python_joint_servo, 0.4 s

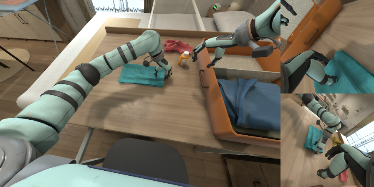R joints 102 84 -78 114 126 -60 12, 493 -181 163, 0 1 -100, 57 82 0, 44, tips 13 11 105, 18 67 105, 3 67 105. L joints 79 24 -50 75 109 -92 -6, 533 -44 16, 1 12 -99, 3 99 12, 44, tips 13 -11 104, 18 -67 106, 4 -67 105. Torso joints 192. Base. Head 9 49. Camera 166 11 427, 50 10 -86, 15 -99 -3
right.servo_j([1.784, 1.472, -1.359, 1.995, 2.191, -1.055, 0.217])
right.gripper.move(0.044)
right.move_thumb(0.013, 0.011, 0.105)
right.move_index(0.018, 0.067, 0.105)
right.move_middle(0.003, 0.067, 0.105)
left.servo_j([1.374, 0.412, -0.874, 1.310, 1.902, -1.604, -0.100])
left.gripper.move(0.044)
left.move_thumb(0.013, -0.011, 0.104)
left.move_index(0.018, -0.067, 0.106)
left.move_middle(0.004, -0.067, 0.105)
torso.move(0.192)
base.move(0.000, 0.000, 0.000)
head.move(0.149, 0.850)

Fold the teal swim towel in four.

right.servo_j([1.784, 1.470, -1.359, 1.991, 2.192, -1.056, 0.215])
left.servo_j([1.361, 0.414, -0.869, 1.312, 1.896, -1.592, -0.114])
left.gripper.move(0.040)
left.move_thumb(0.013, -0.015, 0.104)
left.move_index(0.018, -0.064, 0.105)
left.move_middle(0.004, -0.066, 0.105)
